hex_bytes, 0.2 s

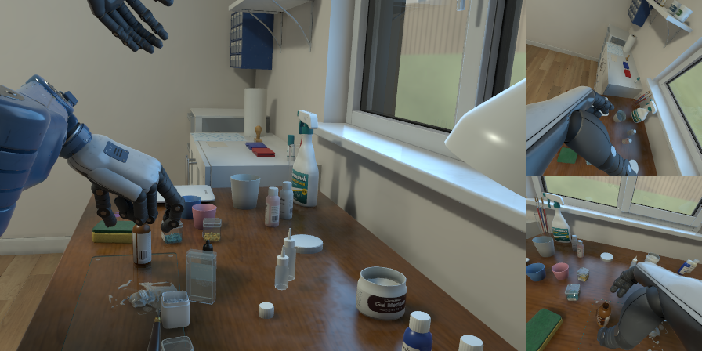R -227 296 870, 0 92 40, 100 -1 3, 85, tips 21 13 177, 34 120 179, 9 119 178, -14 57 93, -31 56 84. L -224 -88 1093, 81 58 -2, 27 -41 -87, 136, tips 21 15 175, 30 -148 177, 6 -149 178, -18 -150 173, -40 -147 146. Camera 397, 1 23 97, 100 -4 0

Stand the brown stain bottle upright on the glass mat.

80E8166308867CB83660C8008008008008008008008008008008008008008008008007FF800800800800000800800800800800800800800800800800800800800800
